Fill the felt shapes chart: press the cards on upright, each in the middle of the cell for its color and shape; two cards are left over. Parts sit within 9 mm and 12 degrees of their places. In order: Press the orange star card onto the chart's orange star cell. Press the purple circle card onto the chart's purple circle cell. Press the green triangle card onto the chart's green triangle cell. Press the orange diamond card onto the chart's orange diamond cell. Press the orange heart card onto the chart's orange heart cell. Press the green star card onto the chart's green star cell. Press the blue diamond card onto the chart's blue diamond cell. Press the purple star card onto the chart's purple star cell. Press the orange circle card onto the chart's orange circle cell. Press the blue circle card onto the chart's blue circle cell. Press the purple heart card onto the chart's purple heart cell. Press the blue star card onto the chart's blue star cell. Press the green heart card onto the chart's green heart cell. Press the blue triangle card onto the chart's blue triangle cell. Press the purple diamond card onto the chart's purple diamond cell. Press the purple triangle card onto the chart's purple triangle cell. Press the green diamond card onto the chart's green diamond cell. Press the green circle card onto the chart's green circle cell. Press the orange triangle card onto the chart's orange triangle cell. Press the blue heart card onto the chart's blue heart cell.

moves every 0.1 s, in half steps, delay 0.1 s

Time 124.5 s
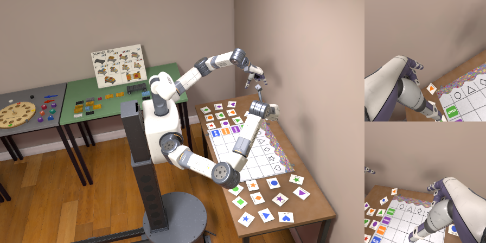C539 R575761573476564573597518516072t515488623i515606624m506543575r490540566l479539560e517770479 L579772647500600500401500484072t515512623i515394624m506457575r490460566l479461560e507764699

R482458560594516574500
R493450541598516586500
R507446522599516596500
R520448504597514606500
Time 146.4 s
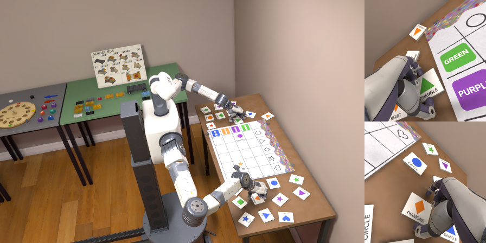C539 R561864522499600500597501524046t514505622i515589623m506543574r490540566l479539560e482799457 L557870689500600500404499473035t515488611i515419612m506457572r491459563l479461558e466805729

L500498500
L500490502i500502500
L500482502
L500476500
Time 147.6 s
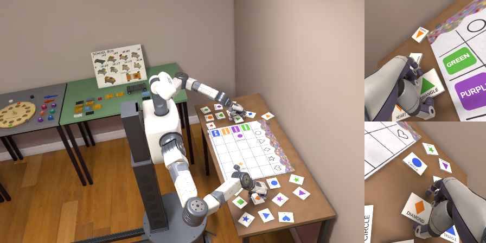C539 R561864522499600500597501524046t514505622i515589623m506543574r490540566l479539560e482799457 L557865688499600500404499473034t514487611i515420612m506457571r491459563l478460557e466803729

L522466429502504500500
L525476405500506500500e568508470
L530486392500506500500
L532496386500506500500
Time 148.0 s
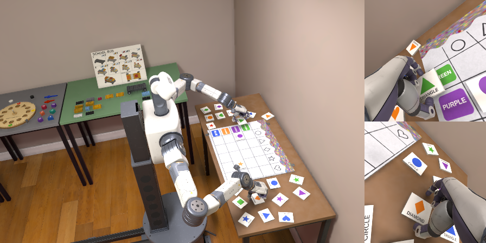C539 R561865522499600500597501524046t514505622i515589623m506543574r490540566l479539560e482799457 L562860673499600500403499477034t514487611i515420612m506457571r491459563l478460557e475804726

L533498382500506500500
L533502380
L535504381500504500500e585520425
L532508386500506500500e576514425
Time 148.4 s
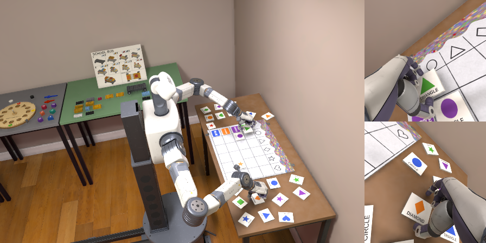C539 R561864522499600500597501524046t514505622i515589623m506543574r490540566l479539560e482799457 L568859651499600500402499480034t514487611i515420612m506457571r491459563l478460557e491809715

L528512402500506498500e563512430
L521520423500504498500
L514528448500504500500
L507534471
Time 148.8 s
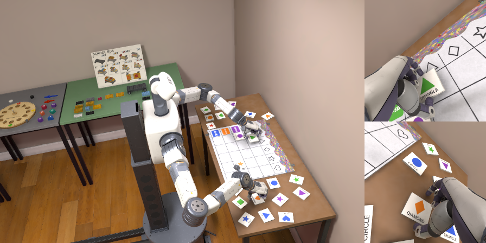C539 R561865522499600500597501524046t514505622i515589623m506543574r490540566l479539560e482799457 L573862633500600500401500483034t514487611i515420612m506457571r491459563l478460557e504812701

L503534488
L500528498
hold
hold
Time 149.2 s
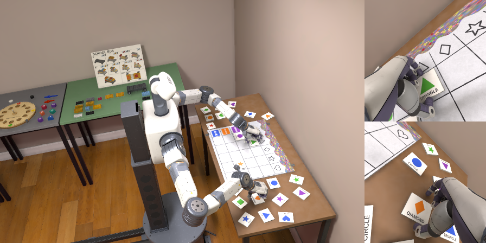C539 R561864522499600500597501524046t514505622i515589623m506543574r490540566l479539560e482799457 L574868630499600500401499484034t514487611i515420612m506457571r491459563l478460557e505815697

hold
R500518500t501502498i500496495 Lt501499500i500501500
R500534500t501504493i500495492 Lt500499500
R498540500t501505493i500496493 L500496500t500501502i500499502
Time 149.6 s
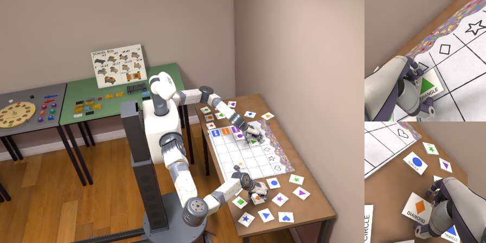C539 R561866522499600500597501524043t515506621i515585620m506543574r490540566l479539560e482799458 L574868630499600500401499484035t515487611i515420612m506457571r491459563l478460557e505815697

R498530500t500505492i500496493 L500492500t500502504i500498504
R500520500t500505496i500498499 L496482499t500502503
Rt500503499i500498499m500500498r500500499l500500499 L493478496499500504500i500499502m500500501r500500501l500500501
R502512498t501502500i501498500m500500497r500500498l500500498 L475480492497500512500i500499500m500500502r500500502
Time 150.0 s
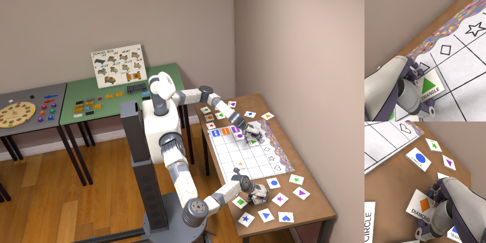C539 R561870522499600500597501524035t515512612i515580612m506543574r490540566l479539560e482801458 L573866630499600500401499484038t515490614i515417616m506457571r491459563l478460557e505815698

R500510498r500500497 L457490490498500520500m500500503l500500502e501488504
R500508498i500499500m500500498l501500498 L457500490498500518500r500500502
R500504500t500502500i500499500 L473508494499500512500
R500500500 L486526497l501501501
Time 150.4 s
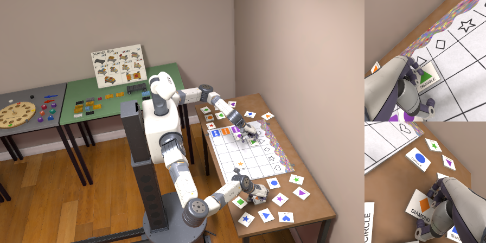C539 R561870522499600500597501524035t515512612i515580612m506543571r490540563l479539557e482801458 L566864629489599498402489484038t515490614i515417616m506457574r491460565l478460559e505813699

R500494500 L496534499
R500484500 L498512500i500499501
R502476500t500502500r500501499 L496488499
R502482500 L498484500i501498503
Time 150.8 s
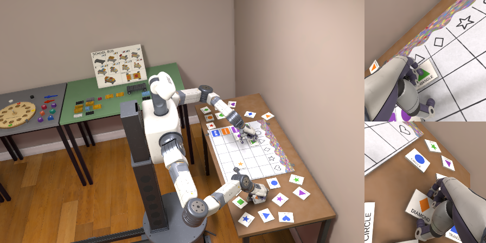C539 R561868522499600500597501524035t515512612i515580612m506543571r490540563l479539557e482800458 L565865628489599498402489484038t514490614i514417615m506457574r491460566l479461560e505814699

hold
L500496500500500502500
Li500501499
hold
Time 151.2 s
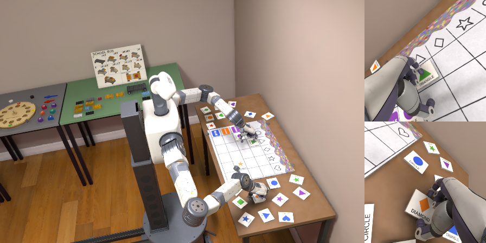C539 R561866522499600500597501524035t515512612i515580612m506543571r490541562l479539557e482799458 L565864628488599498402487484039t514490614i515415617m506457574r491460566l479461560e505813699

R498492508500502500500 L498494508t501504506i500496506
R495476523 L495482521500500498500t501504507
R491464547 L490474543i500497505
R486466573500502500500 L487476565501500496500e463478553
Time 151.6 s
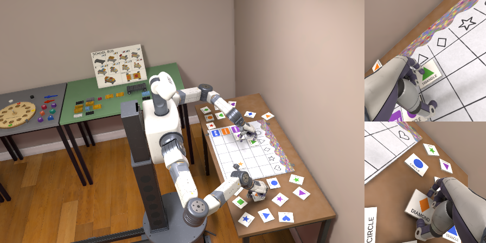C539 R561864525499600500597501523035t515512612i515580612m506543571r490541562l479539557e482800458 L564861631488599498402488484045t515494620i515411622m506457574r491460566l479461560e504812700

R481476594e548564531 L485484585e449476564
R475488609500504500500 L484490597501498496500t500501500e435480571
R476494616 L483496603e427482570
R473498619 L480500606501500496500e422482564
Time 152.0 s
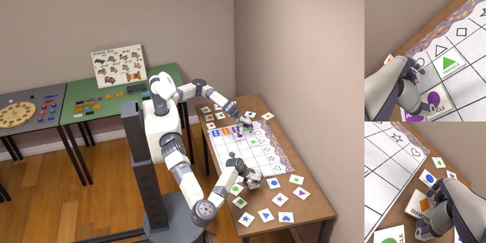C539 R557859543499600500598501521035t515512612i515580612m506543571r490541562l479539557e490811463 L561858647491600499402491483045t515494622i515411623m506457574r491460566l479461560e495808711

R475500619500502500500 L480500606501500496500
R475500619 L480500606
R473500619500504500500 L480500606499498496500t499500501
R474500617 L480502606
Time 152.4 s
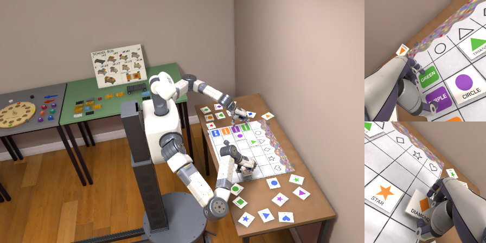C539 R552859566499600500598501520035t515512612i515580612m506543571r490541562l479539557e504829480 L558858668493600499402493483046t515495622i515412623m506457574r491460566l479461560e480805723

R473502619498504500500e559552622 L480500606501500496500t499500500
R476506618e552540624 L482500607501500496500
R477508612500502500500e539532617 L482502607
R478512600500502500500e526528604 L480506608501498496500
